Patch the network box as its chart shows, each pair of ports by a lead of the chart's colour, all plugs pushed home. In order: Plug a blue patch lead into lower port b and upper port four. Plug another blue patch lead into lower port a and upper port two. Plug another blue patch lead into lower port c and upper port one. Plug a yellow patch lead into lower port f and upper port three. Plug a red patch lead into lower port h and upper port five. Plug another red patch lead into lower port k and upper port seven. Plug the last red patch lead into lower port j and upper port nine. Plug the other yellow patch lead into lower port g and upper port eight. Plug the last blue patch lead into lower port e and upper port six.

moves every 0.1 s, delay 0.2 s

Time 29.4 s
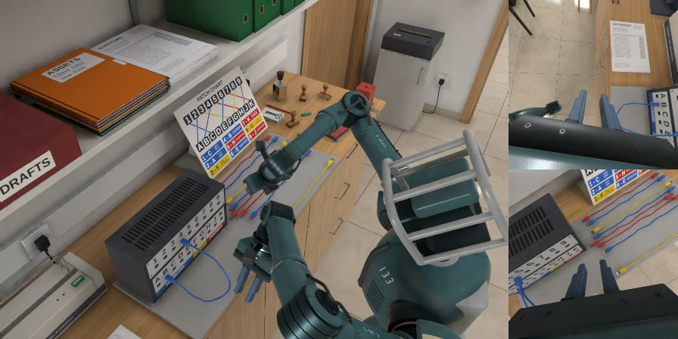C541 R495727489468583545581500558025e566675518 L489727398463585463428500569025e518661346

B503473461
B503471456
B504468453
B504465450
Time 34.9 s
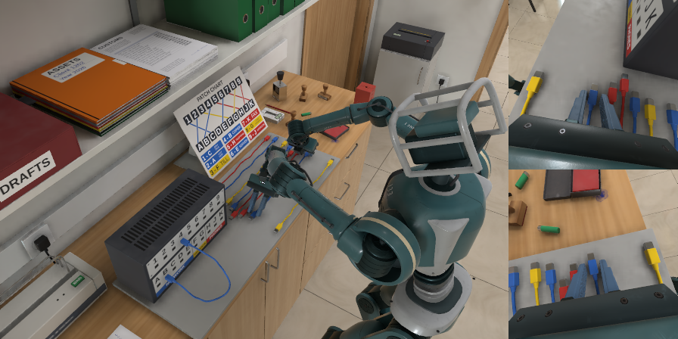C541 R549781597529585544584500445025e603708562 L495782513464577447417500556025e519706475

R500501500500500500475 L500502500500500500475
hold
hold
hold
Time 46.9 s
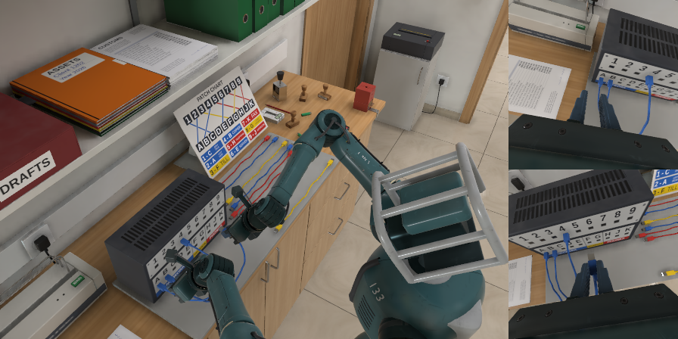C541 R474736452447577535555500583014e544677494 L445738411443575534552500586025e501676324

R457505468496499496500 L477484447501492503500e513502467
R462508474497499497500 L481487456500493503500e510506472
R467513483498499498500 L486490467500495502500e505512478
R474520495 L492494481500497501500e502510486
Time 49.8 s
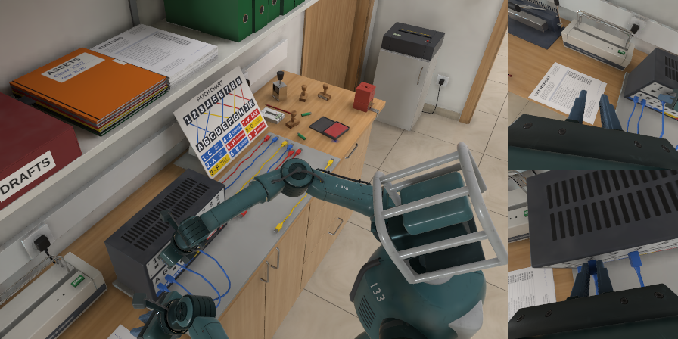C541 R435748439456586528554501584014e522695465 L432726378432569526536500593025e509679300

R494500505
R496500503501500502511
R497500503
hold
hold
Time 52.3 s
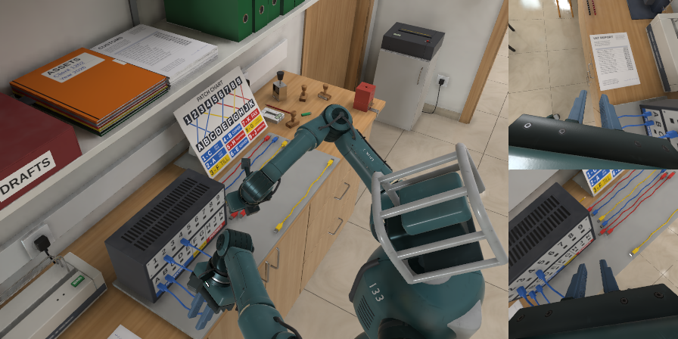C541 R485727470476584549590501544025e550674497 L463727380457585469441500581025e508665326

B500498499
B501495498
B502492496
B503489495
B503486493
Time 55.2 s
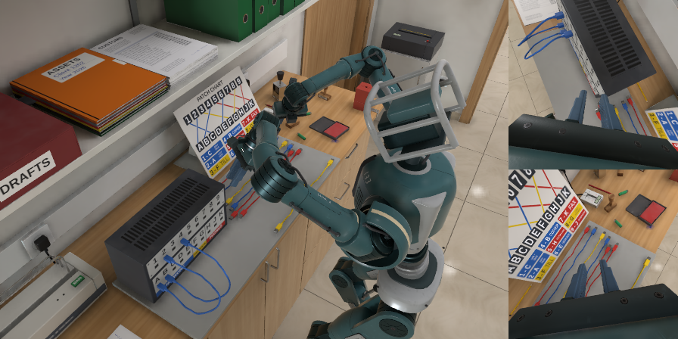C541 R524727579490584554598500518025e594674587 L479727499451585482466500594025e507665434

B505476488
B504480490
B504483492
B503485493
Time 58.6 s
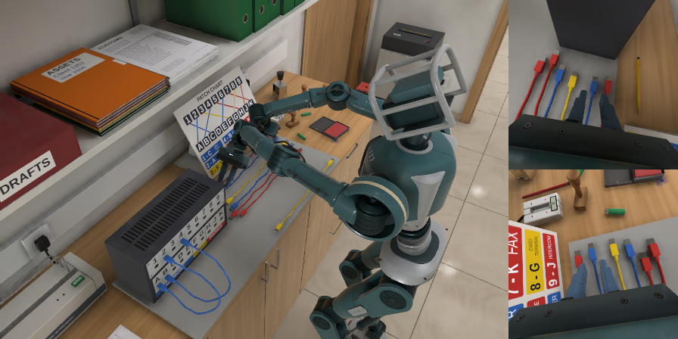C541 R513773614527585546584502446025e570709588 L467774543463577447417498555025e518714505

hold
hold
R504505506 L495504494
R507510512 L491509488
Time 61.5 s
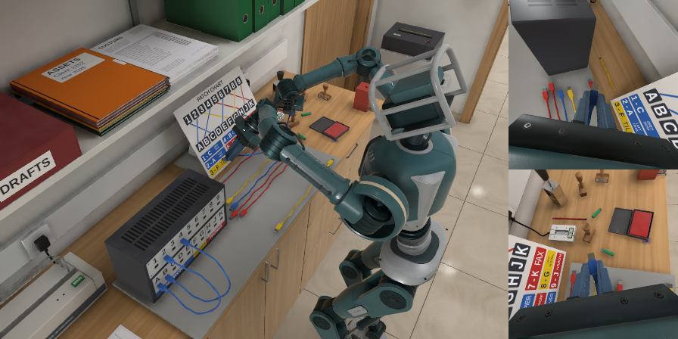C541 R533744619511582556598501479014e596685606 L475744549436573475461498592014e512686491

R524479493503481499500 L528478526499530503500
R523482493503481499500 L530482527500531503500
R521485493503481500500 L532486528501531503500
R519489492502481500500 L533489528501531503500
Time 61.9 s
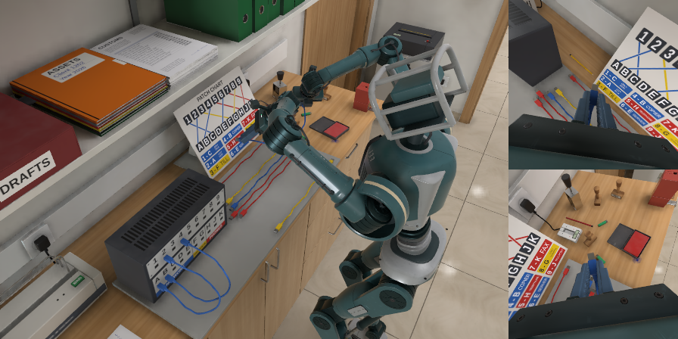C541 R545733616494579561600501508014e614677611 L487733560428570506508499600014e514675485

R518492492502481500500 L534492528501531502500
R517494492503482500500 L533494527501530502500e499496493
R515496493503484500500 L531495524501528502500
R511497495502488501500 L524496518501521502500
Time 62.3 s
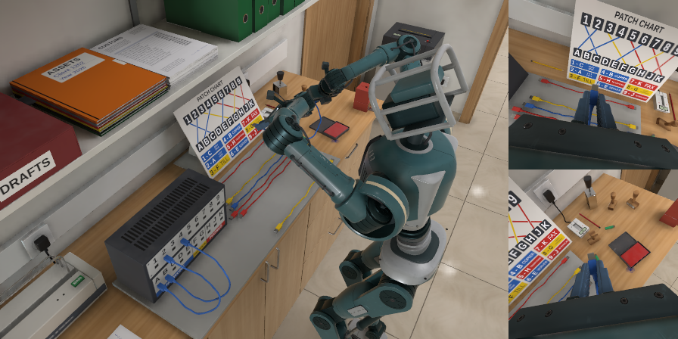C541 R553729613476576560593500537014e630677615 L503729572437567540553500585014e514672481

R507498496501491501500 L515498512501513501500
R504499498 L507499506501507500500
hold
L500500500500500500500
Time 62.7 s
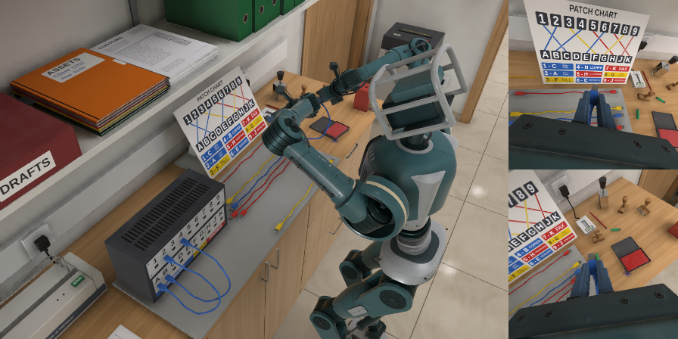C541 R558728610465574557585500553014e641681617 L512727579449565556574500567014e514672480

hold
hold
B500502501
B499505502
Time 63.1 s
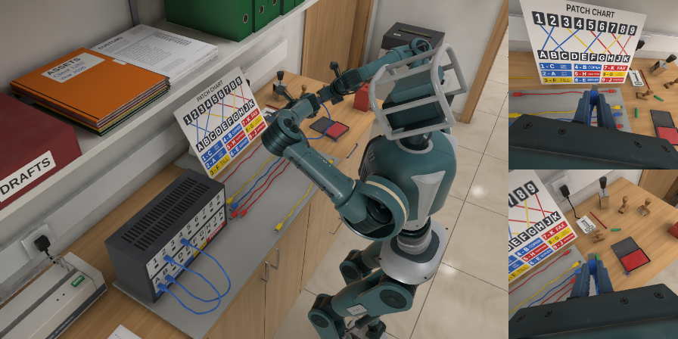C541 R558727610465574557585500553014e642682617 L512727579449565557575500566014e513672480

R499500499 B498508503
B498510505
B498513506
B497516507
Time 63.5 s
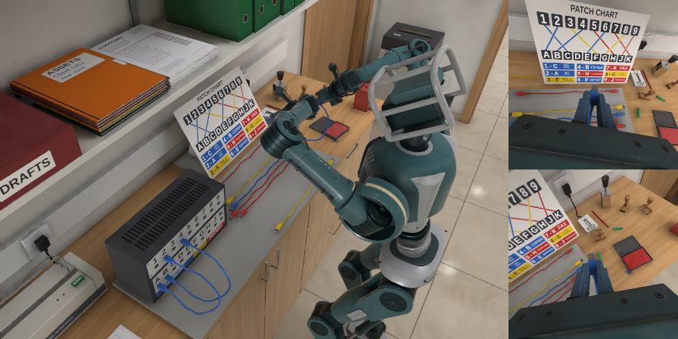C541 R556727608465574557585500553014e640682615 L511727576449565557574500567014e513672477

B496519509
B496522510
B495524511
B495526512
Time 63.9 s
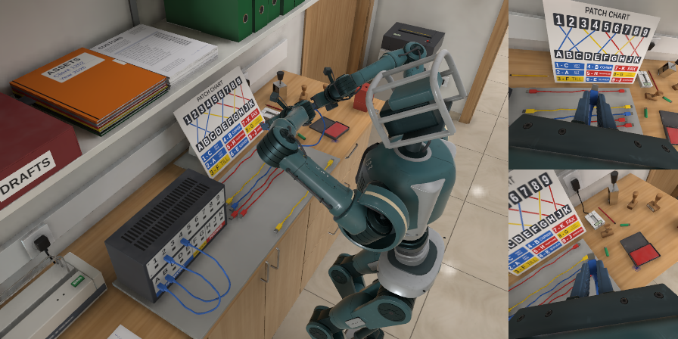C541 R550727599463574556583500555014e635681609 L506727566447565555573500569014e510672469

B495528513
B494530513
B493532514
L500500500 B493534515
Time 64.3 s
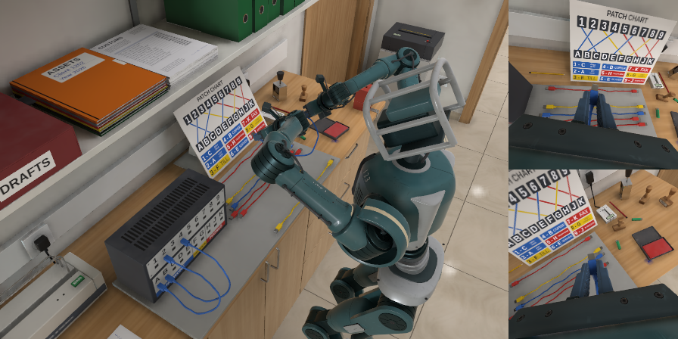C541 R541727585461574555581500558014e626681599 L498727551445565553570500572014e507672454

B493535516
B493537517
B493537517
B493538517
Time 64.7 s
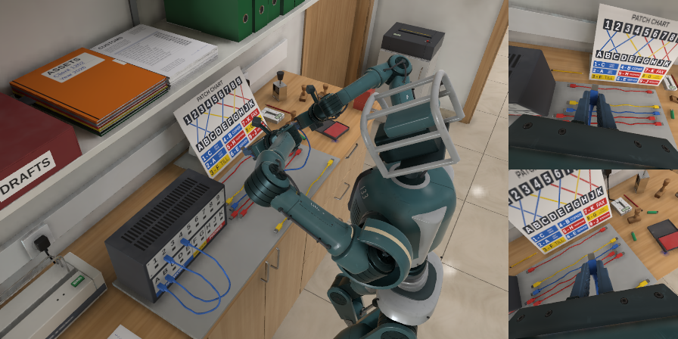C541 R531727567459574553578500562014e615681585 L490727531443565551566500575014e503672434

B492538517
B492539518
B492538518
B493538517
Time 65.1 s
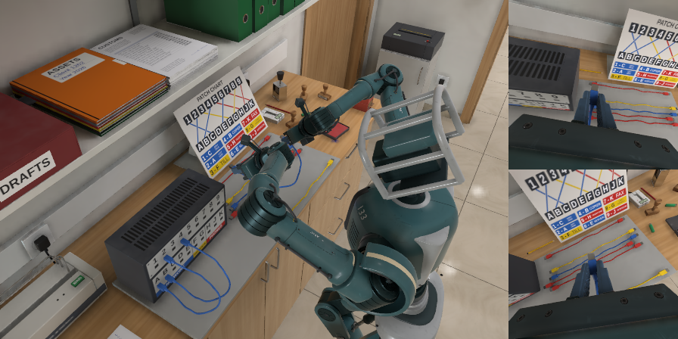C541 R521728546456574550575500566014e604681569 L481727508440565547562500578014e500672413

B493537516
B492537517
B492536517
B493535516
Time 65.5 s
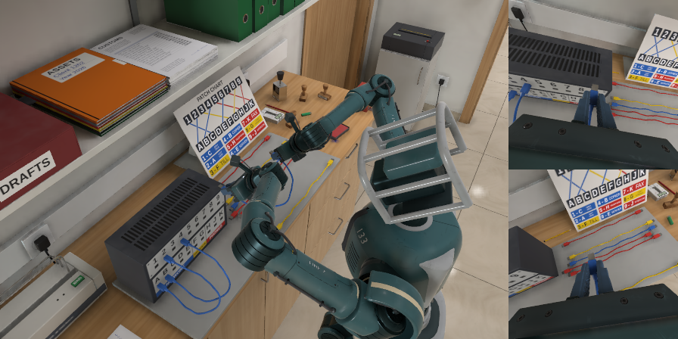C541 R512728525453574548571500570014e594681552 L474727485438565544558500581014e498672391

B494533515
B494531514
B494530513
B495528512
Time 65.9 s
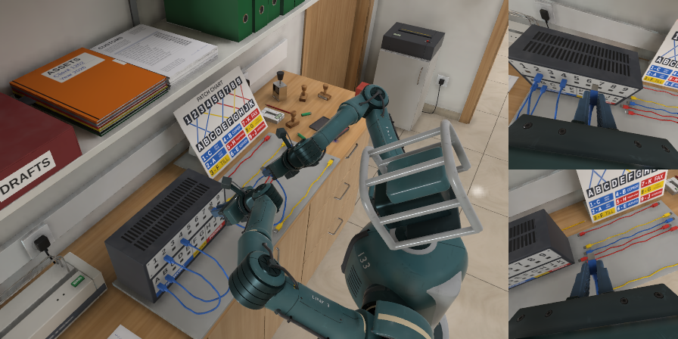C541 R505727506451574546568500574014e585681536 L469727463436565541554500584014e497672370

B495525511
B496522510
B496520509
B497517508
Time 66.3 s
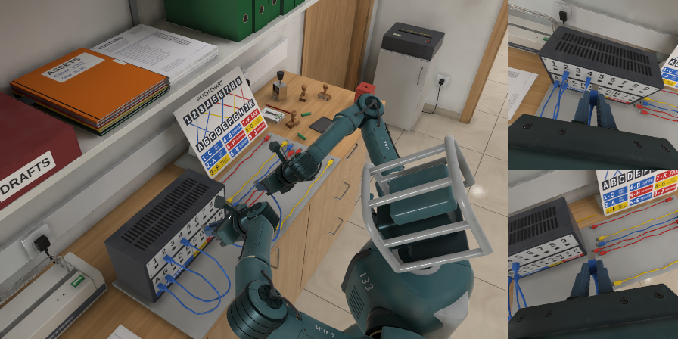C541 R500727490449574544565500576014e578681523 L466727447434565539551500586014e497672354

B497515507
B498512506
B498509504
B499505502
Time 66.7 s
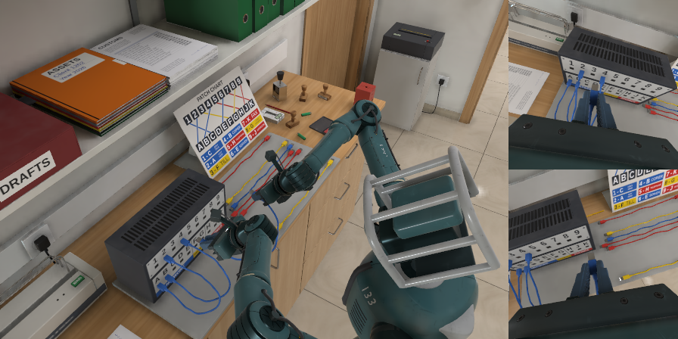C541 R497727481448574543563500577014e574681515 L464727436433565537549500587014e498672344

hold
hold
hold
hold
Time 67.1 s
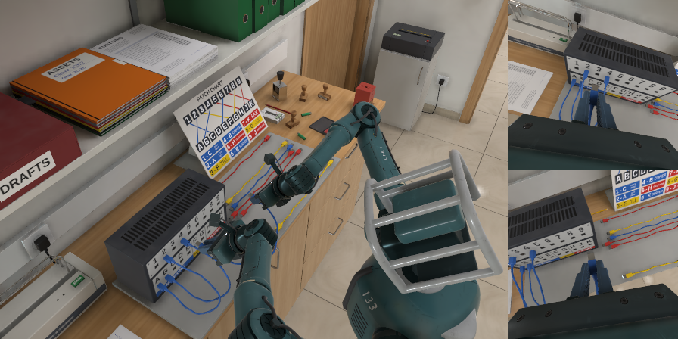C541 R496727478448574542563500578014e573681512 L464727434433565537548500588014e498672340

hold
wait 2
R499502499500499500500 L497510501499501499500
R498504497 L493523503498502497500
R496506496500498500500 L488536506498502496500
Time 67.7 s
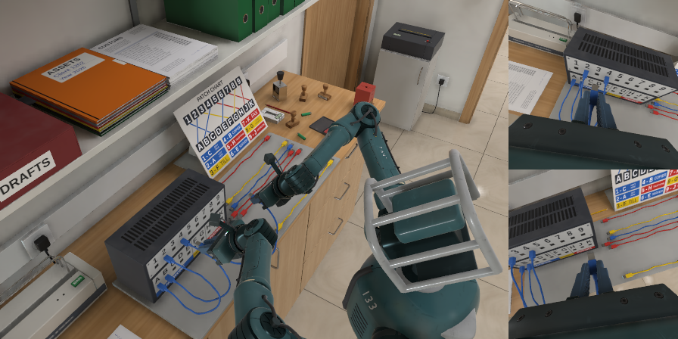C541 R496728478448574542563500578014e573681512 L464728434433565537549500587014e498672340

R495507495500497500500 L485545507497503495500
R495508494500496500500 L483550507497504494500e489528512
R495508493500496500500 L483551507497504495500e491528514
R495508494500497500500 L484546506497503496500
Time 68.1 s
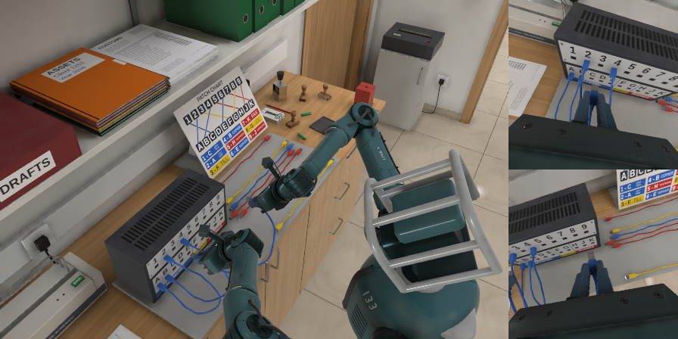C541 R494730476446574540560500580014e572682512 L458745437440571536552501585014e494681344

R496507495499497500500 L485540506497502496500
R497507496 L485530506498501497500
R498508497 L485522506
R499506498 L487513506
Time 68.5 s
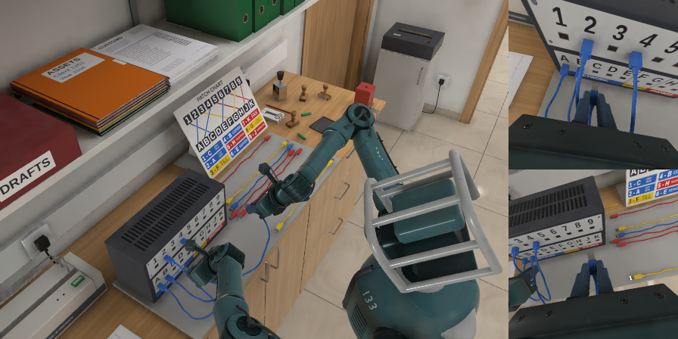C541 R492734474445574537556500583014e569683512 L451764440446576535555501583014e490693350

R499503499 L490506505
L494501504
L496500502
hold
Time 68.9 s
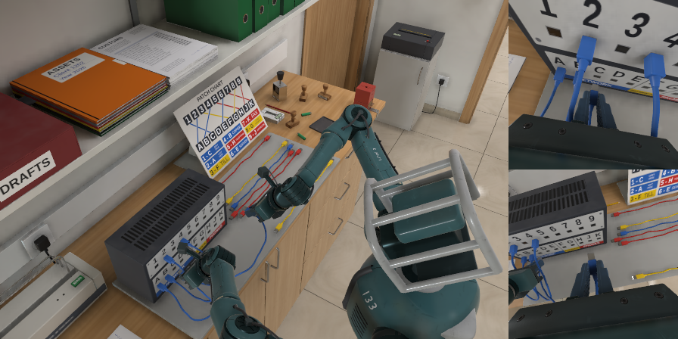C541 R492736473444574537556500583014e568683511 L446769442446577535555501583014e490699353

hold
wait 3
L498500501500501500500
L497500502
L496500503
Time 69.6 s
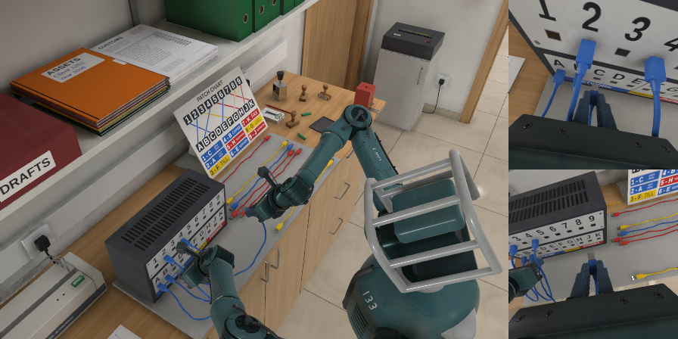C541 R492736473444574537556500583014e568683511 L445769443446576535556501583014e490700354

L496499504
L496499504
L495500503501500500500
L495500503
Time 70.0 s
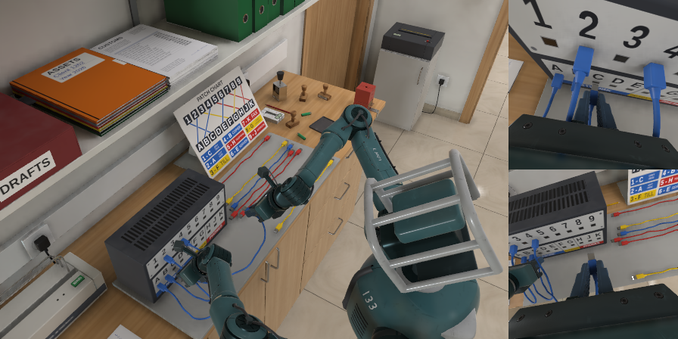C541 R492736473444574537556500583014e568683511 L443769444446576536556501583014e490701355

L495500503
L495500504
R500500500 L494500504
L493500504
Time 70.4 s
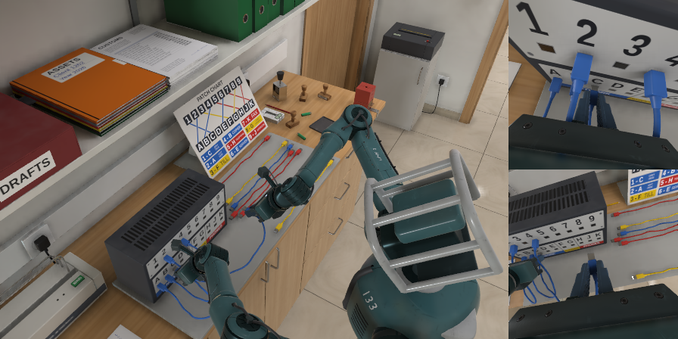C541 R492736473444574537556500583014e568683511 L442769445447576536556500583014e490702356

L493500504
L491500505
L490500506
L490500506
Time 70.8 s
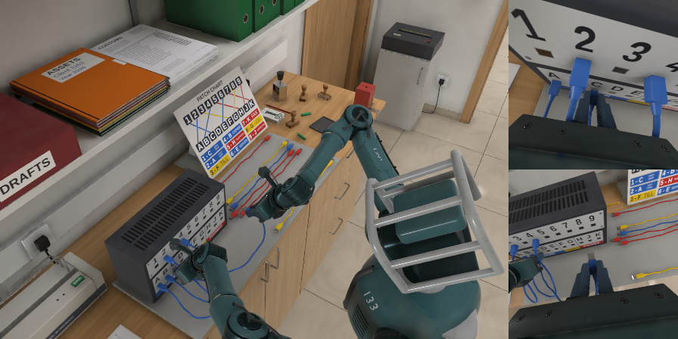C541 R492735473444574537556500583014e568683511 L441769446447577536556500583014e491703357

hold
hold
hold
hold
hold
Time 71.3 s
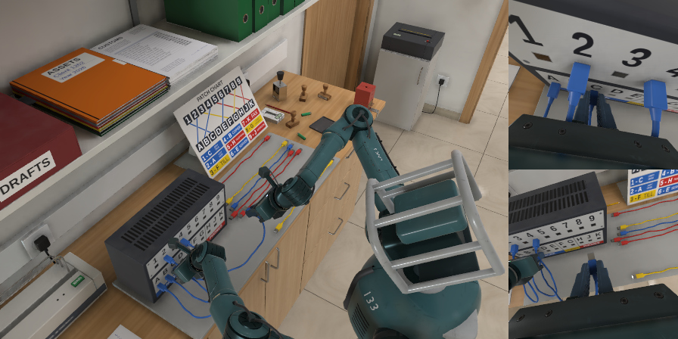C541 R492735473444574537556500583014e568683511 L440769446447577536556500583014e491704359

hold
L495500503
L498500501501501501510
L498500501500501501508
L498500501500500500500
hold
L500500498
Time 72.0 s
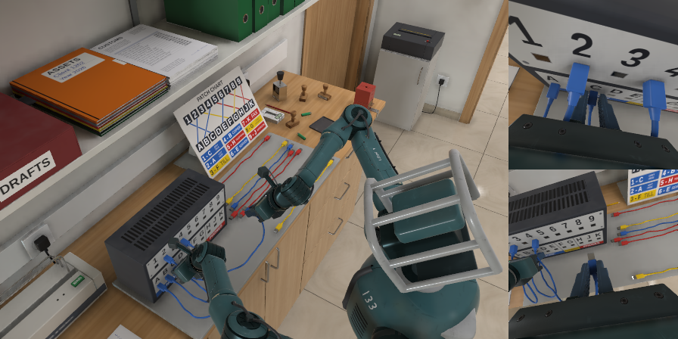C541 R492736473444574537556500583014e568683511 L440769447447576536557500582021e491703358

L508497493500500500500e499489493
L519491487
R499499499 L529479482
R498499497 L533466479
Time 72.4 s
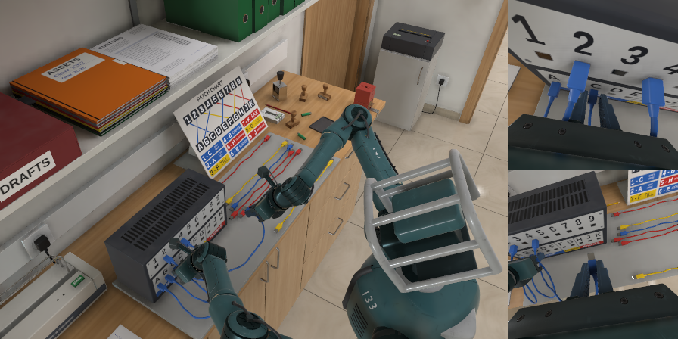C541 R492736473445575537556500583014e568683511 L441768446447576536556500583022e491701357

R497500496 L529456481500500500500
R494501494 L523449482e508464476
R486501486500500499500 L512452474500499500500e509467470
R476501476499500498500 L500458464501497501503e508475462
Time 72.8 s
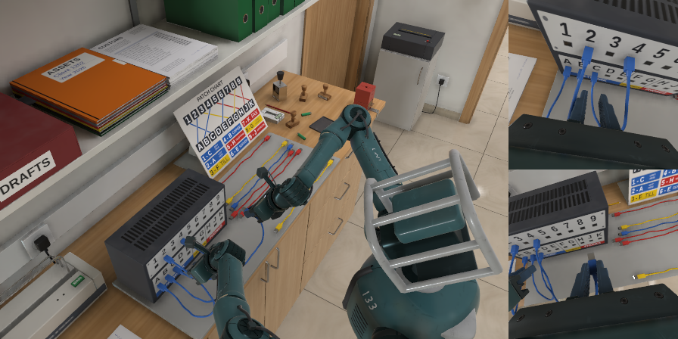C541 R491736472444574537556500583014e566683511 L454754437446576536556500583022e491688345

R467501467498499498500 L486472454501495501500e506486457
R462502463498499497500 L476482449501495501500e505495455
R460502462498499497500 L472488447501495501500e506500455
R460502461498499497500 L472489446501494502500e508502457
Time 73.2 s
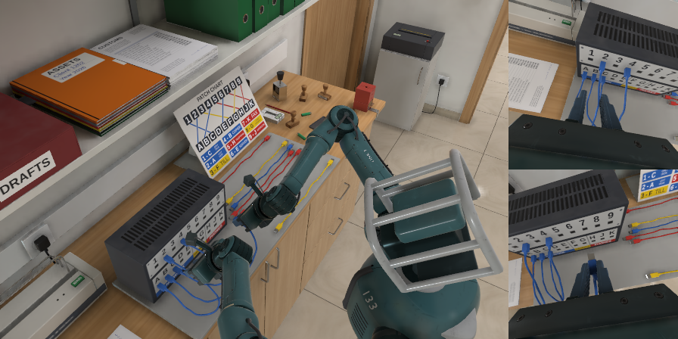C541 R481736462446576536556500583014e554679502 L454737422444575535553500585025e495677330

R460502461497499497500 L472489447500494502500e509504460
R460502461497500498500 L472489447500495502500e510505462
R460502461498500498500 L472490447501494501500e511507464
R460502462498499497500 L472490448501494502500e512507468
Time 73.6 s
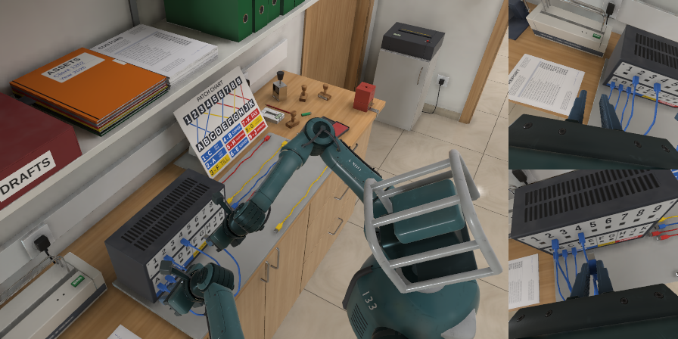C541 R463737445451581533555500583014e536678485 L442731398439573531545500589025e498678310

R463506469498499498500 L476491455500495502500e511506475
R468511479498499499500 L482492465500496501500e508505482
R474518493 L489496480
R480523504500500500500 L495498492
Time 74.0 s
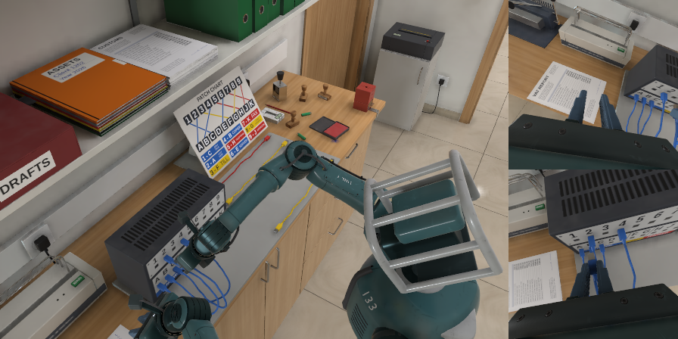C541 R446739429454584530555500584014e523684466 L430727376435571527538500592025e503681296

R486518508
R490510508
R493503506 L500500500
R496501503
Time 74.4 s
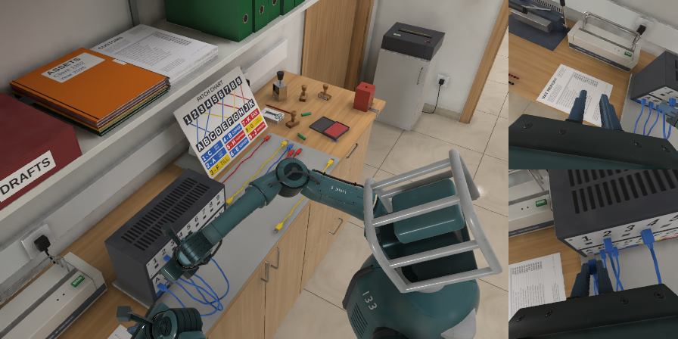C541 R437747428455585529555500584014e518691460 L426726371434571526536500593025e504682293

R498500501
hold
hold
hold
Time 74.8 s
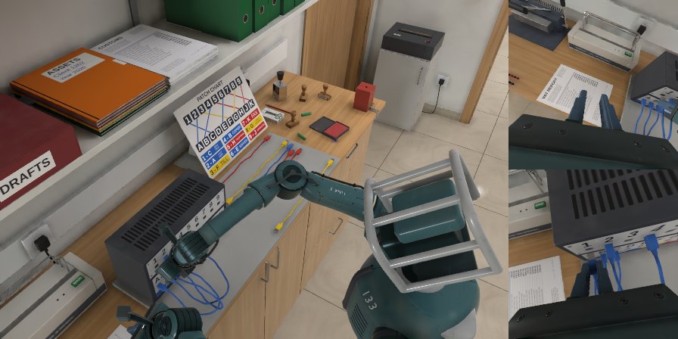C541 R435748429455584529554500584014e518692460 L426726371434570526536500593025e504682293

R499500501
R498499501
R496499501
R495500502
R495500503
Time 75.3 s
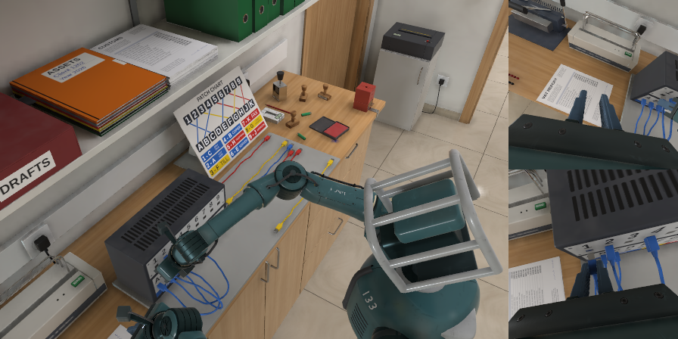C541 R434748429455584529555500584014e518692460 L426726371434570526536500593025e504682293

R496500503
R496500503
R495499504
R494499505
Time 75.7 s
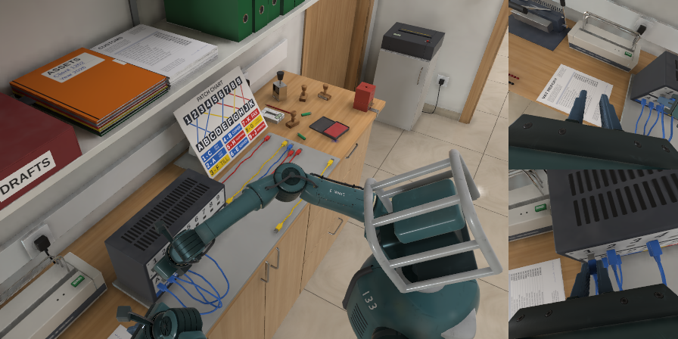C541 R432748430455585529554500584014e517693459 L427726371434570526536500593025e504682293

R492499506500500501500
R493499506
R491499507
R490499508
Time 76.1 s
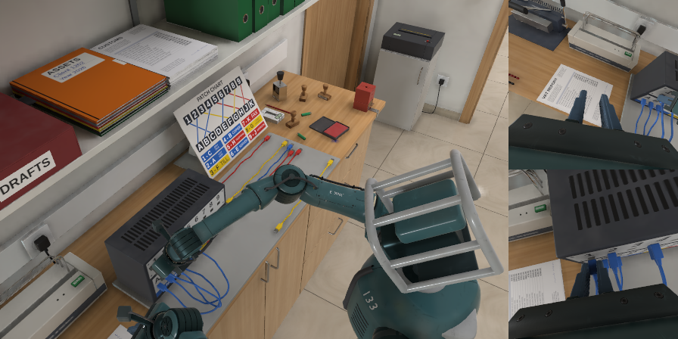C541 R431748431456585528554500584014e517694458 L427725371434570526536500593025e504682293

R490499507
hold
hold
hold
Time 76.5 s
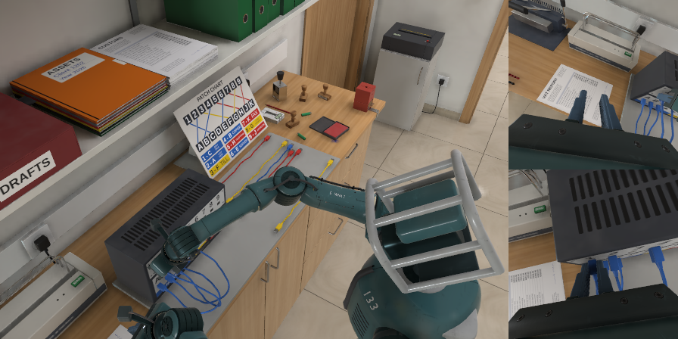C541 R430748432457586528554500584014e517695457 L427725370434570526536500593025e504682293

R495499505
R497499503501500503511
hold
L500500500
hold
